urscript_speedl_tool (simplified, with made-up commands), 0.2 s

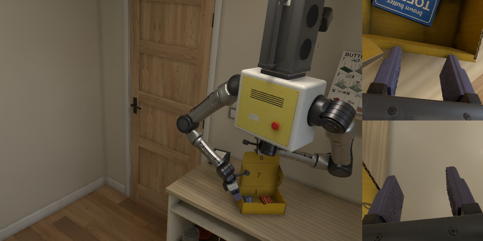R 471 742 1534, -4 35 94, -2 -94 35, 56. L 363 994 1408, 48 88 2, 4 0 -100, 52. Base. Camera 1076, 2 38 93, 100 -6 0

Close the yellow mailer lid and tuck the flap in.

right: speedl(in_tool([0.002, -0.036, -0.018, -0.02, -0.02, 0.01]), a=5)
right: rq_move(102)
left: speedl(in_tool([0.000, 0.000, 0.000, 0.00, 0.00, 0.00]), a=5)
left: rq_move(114)
set_base([0.000, 0.000, 0.00])
